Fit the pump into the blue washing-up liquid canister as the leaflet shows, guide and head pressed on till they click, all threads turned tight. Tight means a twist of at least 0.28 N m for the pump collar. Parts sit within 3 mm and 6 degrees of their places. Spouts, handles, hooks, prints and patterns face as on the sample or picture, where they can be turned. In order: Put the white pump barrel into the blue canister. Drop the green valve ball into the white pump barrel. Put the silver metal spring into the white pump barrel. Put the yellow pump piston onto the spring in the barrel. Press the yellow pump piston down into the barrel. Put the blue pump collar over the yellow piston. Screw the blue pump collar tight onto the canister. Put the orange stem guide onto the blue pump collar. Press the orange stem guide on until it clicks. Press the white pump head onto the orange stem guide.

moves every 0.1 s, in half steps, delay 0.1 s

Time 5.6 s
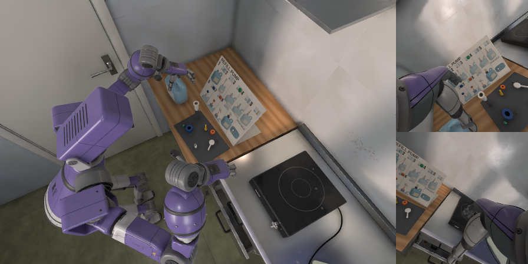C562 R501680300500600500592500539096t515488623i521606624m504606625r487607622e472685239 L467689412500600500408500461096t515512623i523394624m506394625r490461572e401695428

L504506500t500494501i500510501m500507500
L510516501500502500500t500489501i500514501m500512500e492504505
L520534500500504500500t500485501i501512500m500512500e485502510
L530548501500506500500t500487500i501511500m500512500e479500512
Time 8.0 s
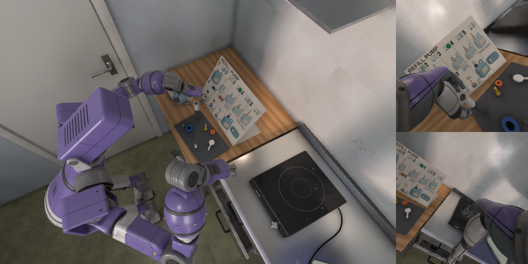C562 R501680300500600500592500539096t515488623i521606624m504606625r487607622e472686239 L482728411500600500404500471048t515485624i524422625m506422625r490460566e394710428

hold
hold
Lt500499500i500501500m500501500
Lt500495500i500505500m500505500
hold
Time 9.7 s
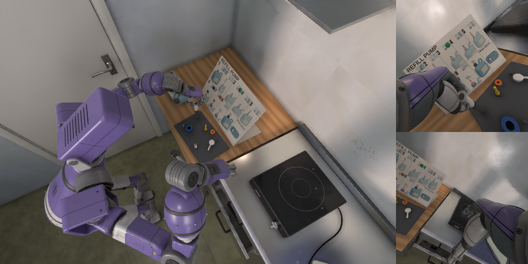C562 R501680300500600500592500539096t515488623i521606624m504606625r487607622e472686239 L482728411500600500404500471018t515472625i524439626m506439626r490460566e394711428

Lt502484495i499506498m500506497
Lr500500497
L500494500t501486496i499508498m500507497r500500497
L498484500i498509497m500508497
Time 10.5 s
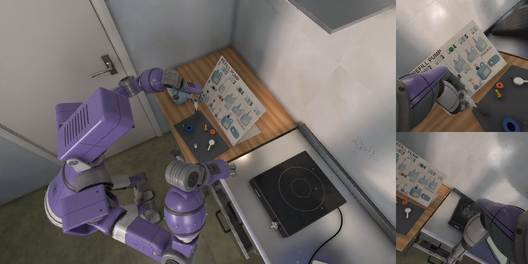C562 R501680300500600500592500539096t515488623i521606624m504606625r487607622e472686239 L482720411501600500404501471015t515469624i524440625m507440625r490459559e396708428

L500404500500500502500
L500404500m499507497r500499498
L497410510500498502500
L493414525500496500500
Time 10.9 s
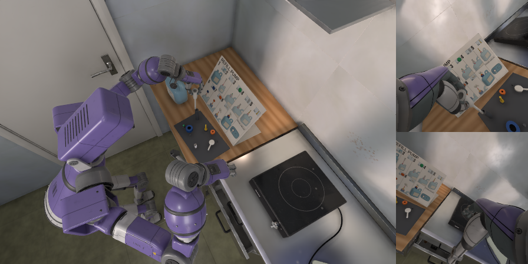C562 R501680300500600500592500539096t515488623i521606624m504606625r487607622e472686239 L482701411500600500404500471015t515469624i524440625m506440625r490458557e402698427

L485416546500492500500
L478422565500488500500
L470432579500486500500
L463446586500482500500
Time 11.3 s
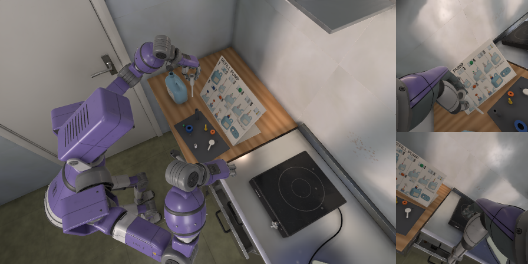C562 R501680300500600500592500540096t515488623i521606624m504606625r487607622e472686239 L479684422500600500406500465015t515469624i524440625m506440625r490458556e404688427

L455462587500478500500
L449476588500476500500e450474523
L442492582502472500500e435478529
L432504585502468500500
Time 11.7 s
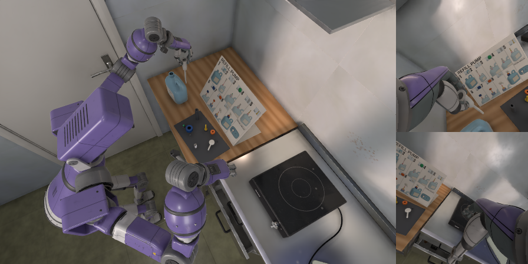C562 R501679300500600500592500540096t515488623i521606624m504606625r487607622e472686239 L470677439500600499413499451015t515469624i524440625m506440625r490458556e397682431

L426520584500466500500
L424522582500464500500
L427528574500466500500
L434524565500470500500
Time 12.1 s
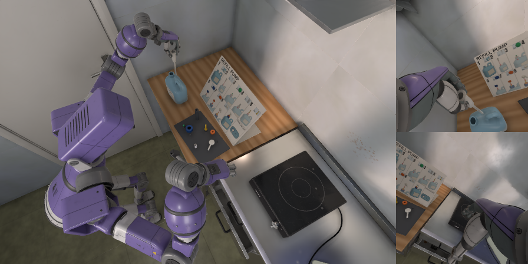C562 R501680300500600500592500540096t515488623i521606624m504606625r487607622e472686240 L455681456500600500427500431014t515469624i524440625m506440625r490458556e383682436

L451518549500478500500
L469512531502486502500
L486506516502492502500
hold
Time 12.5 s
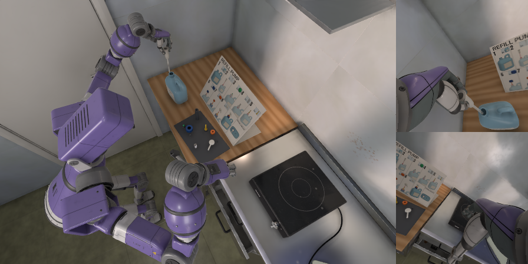C562 R501680300500600500592500540096t515488623i521606624m504606625r487607622e472686240 L446684465500600500437500422014t515469624i524440625m506440625r490458556e374684438

hold
L500500500
hold
L500502500500500498500
L502506500500500496500
L502520500501500494500
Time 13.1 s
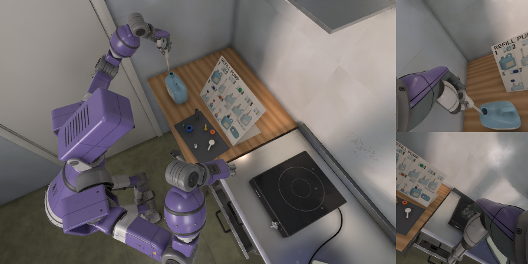C562 R501680300500600500592500539096t515488623i521606624m504606625r487607622e472686240 L445684466500600500438500421014t515469624i524440625m506440625r490458556e374685438

L502534500501500494500
L500556500502500496500
L500576500e450522501
L500590500500500498500
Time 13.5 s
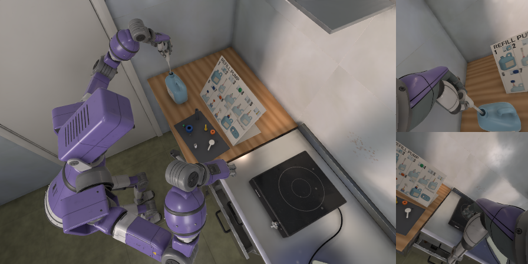C562 R501680300500600500592500540096t515488623i521606624m504606625r487607622e472686240 L446689466503600501439503421014t515469624i524440625m506440625r490458556e369688439

L500588500
L500580500
L500566500
L500554500
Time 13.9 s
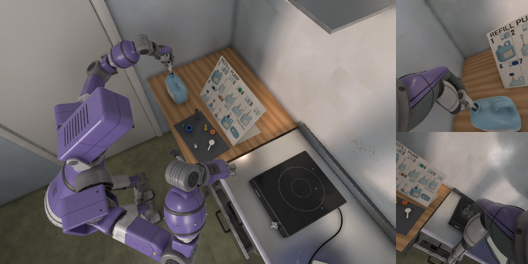C562 R501680300500600500592500540096t515488623i521606624m504606625r487607622e472686239 L446709466504600501439504421014t515469624i524440625m506440625r490458556e360692438

L500546500
L500540500
L500534500
L500524500
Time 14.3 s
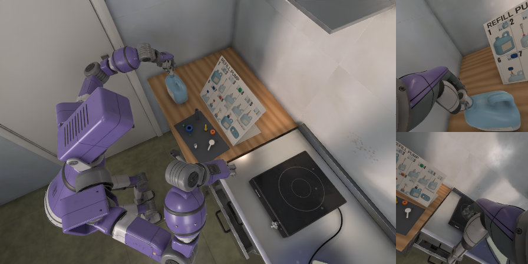C562 R501680300500600500592500539096t515488623i521606624m504606625r487607622e472686239 L446719466505600501439504421014t515469624i524440625m506440625r490458556e356694438

L500516500
L500510500
hold
L500500498
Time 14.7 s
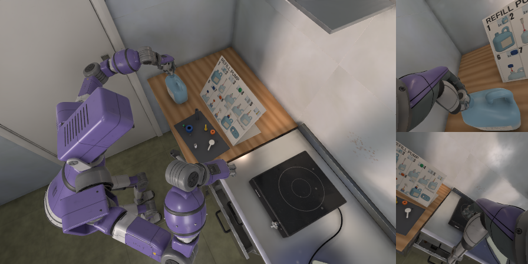C562 R501680300500600500592500539096t515488623i521606624m504606625r487607622e472686239 L446723466505600501439504421014t515469624i524440625m506440625r490458556e355695438

hold
hold
L500502498t500487496i499507498m500506498r500499500
L500504498t500494499i500503499m500503499
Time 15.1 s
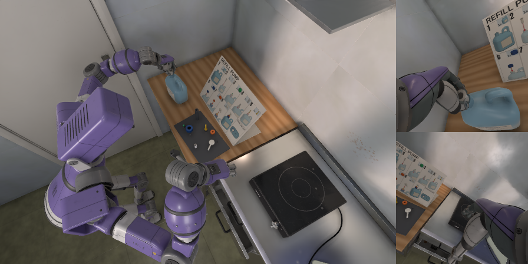C562 R501680300500600500592500539096t515488623i521606624m504606625r487607622e472686239 L446723466505600501439504421014t515469624i524440625m506440625r490458556e355695438

L500506498t501500500i500499500m500500499r500501500
L500506498t501501500m500499500r500501500
Lt501502500i499498500m500499500
L500498500t500502500i500498500m500498501
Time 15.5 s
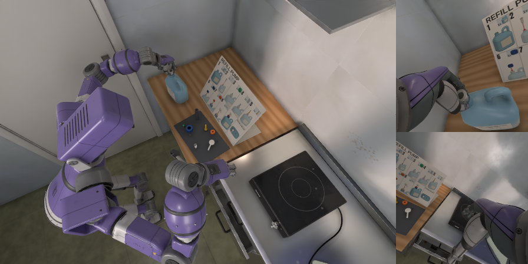C562 R501680300500600500592500539096t515488623i521606624m504606625r487607622e472686239 L446724466505600501439504421017t515470624i524438626m506438625r490458556e355695438

L500484500t500504500i500497500m500496501
L500466498t500509500i500490500m500488500r500501504
L503448486500498500500m500490500r500502506
L509446469t500505500r500502506
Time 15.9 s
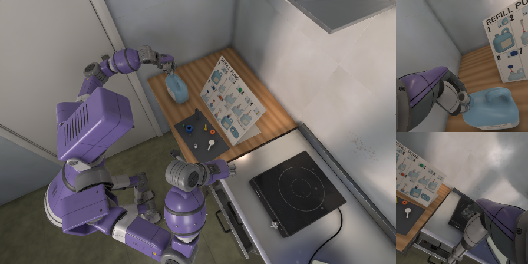C562 R501680300500600500592500539096t515488623i521606624m504606625r487607622e472686239 L446722466505600501439504421024t515473624i524435626m506435625r490458556e356694438

L518464440500494502500r500501505
L525490413498492504500r500500504e544504501
L532506396498490504500
L533510390498490502500
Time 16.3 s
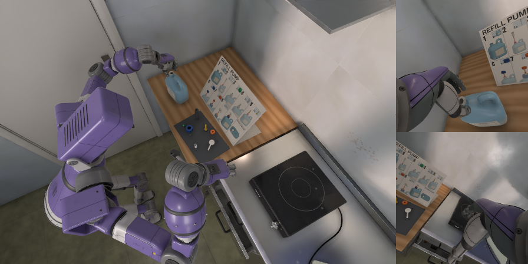C562 R501680300500600500592500539096t515488623i521606624m504606625r487607622e472686239 L449713454503600501442503419039t515480624i524427626m506426625r490460564e362694438

L533510388498490502500
L531512390498490502500e579510486
L531516394498490502500e573492486
L529522394498490502500e569474487
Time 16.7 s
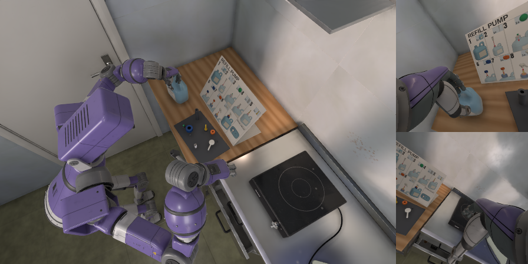C562 R501680300500600500592500540096t515488623i521606624m504606625r487607622e472686239 L455715432502600501448501415039t515480624i524427626m506426625r490460566e377698437

L524534403498490502500e563476486
L519546416498492502500e555478484
L516564424498492502500e551482483
L512574436500490502500e545484483
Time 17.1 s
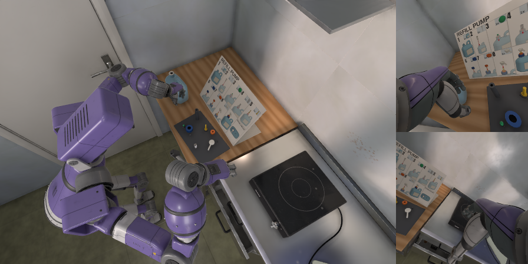C562 R501680300500600500592500539096t515488623i521606624m504606625r487607622e472686239 L460722412501600500454501411039t515480624i524427626m506426625r490460566e390693434

L506586445500490500500e539486484
L502586458498492500500e531500485
L499572472498496500500e521514488
L500546484498498500500
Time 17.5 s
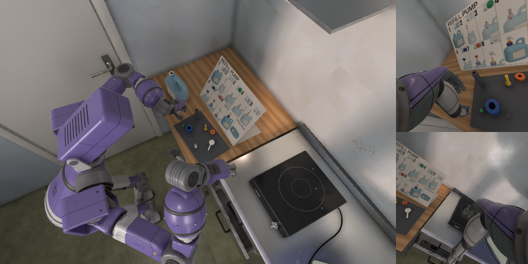C562 R501680300500600500592500539096t515488623i521606624m504606625r487607622e472686239 L462739400500600500460500409039t515480624i524427626m506426625r490460566e398691430

L501522492500498500500
hold
hold
hold
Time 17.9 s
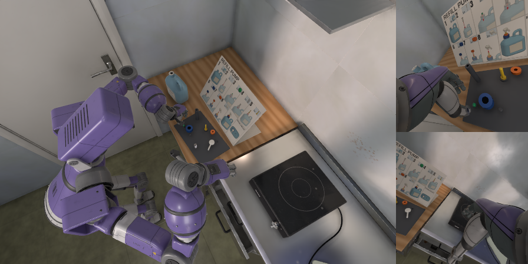C562 R501680300500600500592500539096t515488623i521606624m504606625r487607622e472686239 L462745398500600500461500408039t515480624i524427626m506426625r490460566e400694429

L498508500t500495500i500506500m501505500
L498518500
L500534500t500495500m500505500
L502546500m500501500
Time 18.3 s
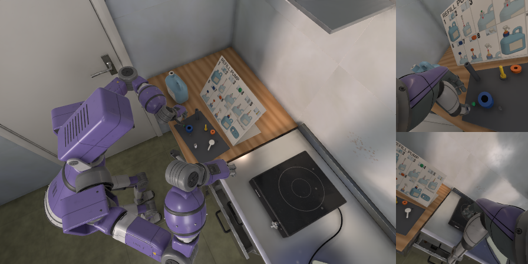C562 R501680300500600500592500540096t515488623i521606624m504606625r487607622e472686239 L462747398500600500461500408030t515476624i524432626m507431625r490460566e400695429

L500554498t500493499i500504499m500503499r500500499
L500550500t500499500i500501500m500501500r500500501
L500540500m500501500r500500501
L500532500e500508498
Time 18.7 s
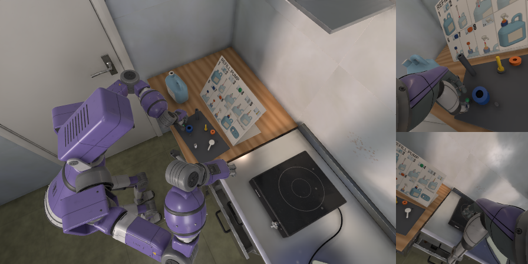C562 R501680300500600500592500539096t515488623i521606624m504606625r487607622e472686239 L462756398500600500461500408023t515471624i524435625m506433625r490460565e400700428

L500522500t500501500i500499500
L500514500
hold
L500502500
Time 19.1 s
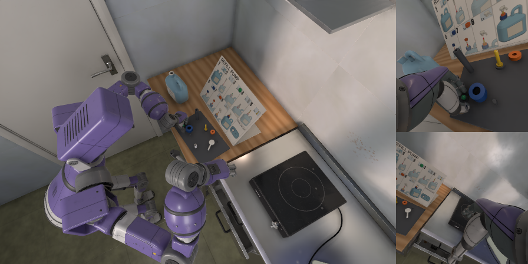C562 R501680300500600500592500539096t515488623i521606624m504606625r487607622e472686239 L462762398500600500461500408025t515473624i524433625m506433625r490460566e400701428

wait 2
Lt500495500i500505500m500505500
hold
Li500506500m500505500
Lt500496500i500506500m500505500
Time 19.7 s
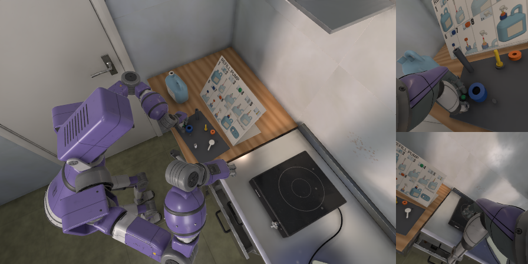C562 R501680300500600500592500539096t515488623i521606624m504606625r487607622e472686239 L462762398500600500461500408018t515470624i524437626m506437625r490460566e400702428

Lt500496500i500506500m500505500
Lt500496500i500502500m500505500
Lt500496500i500500499m500505500
Lt499500500m500503500
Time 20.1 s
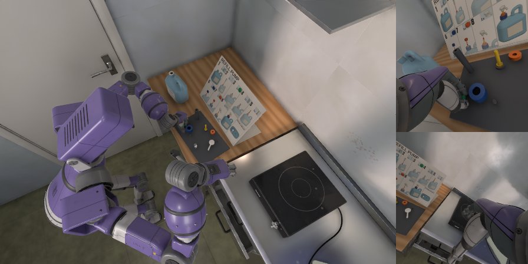C562 R501680300500600500592500539096t515488623i521606624m504606625r487607622e472686239 L462762398500600500461500408009t515466624i524442626m506442625r490460566e400701428

Lt500496499i499504499m500502499r500500499
Lt500495498i499505499r500500497
L500494500
L500480500t500496499i500503500r500500497
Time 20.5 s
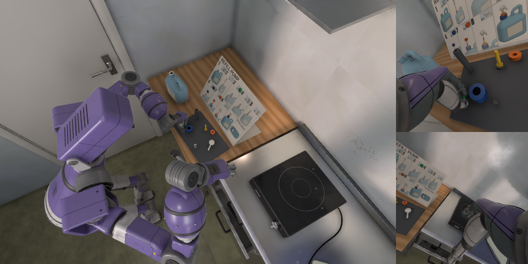C562 R501680300500600500592500539096t515488623i521606624m504606625r487607622e472686239 L462762398500600500461500408006t515465624i523443625m507444625r490460565e400701428

L500456502m500502499r500499497
L499432506
L496414521e486454516
L494412539e472450521
